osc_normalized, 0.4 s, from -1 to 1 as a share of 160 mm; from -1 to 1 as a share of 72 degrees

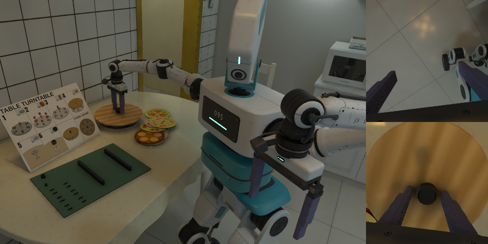R 242 -794 83, 0 0 -100, 28 -96 0, 60. L 270 385 342, 0 0 -100, 0 -100 0, 128. Base. Camera 716 690 820, -47 -75 -47, -86 50 5

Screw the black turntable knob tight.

[-0.012, 0.003, -0.004, -0.021, 0.039, 0.098, 0.07, 0.000, 0.000, 0.000, 0.000, 0.000, 0.000, -1.00, 0.000, 0.000, 0.000]
